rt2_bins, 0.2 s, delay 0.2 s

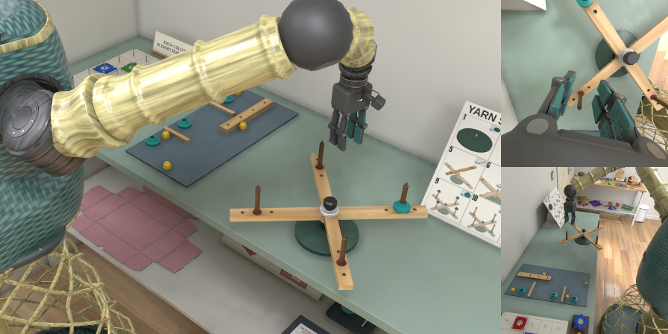R 754 -313 214, 0 0 -100, -100 3 0, 41. Base. Camera -237 -1224 1109, 49 63 -60, 80 -59 2

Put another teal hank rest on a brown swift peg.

0 118 168 122 128 128 128 162 128 128 128
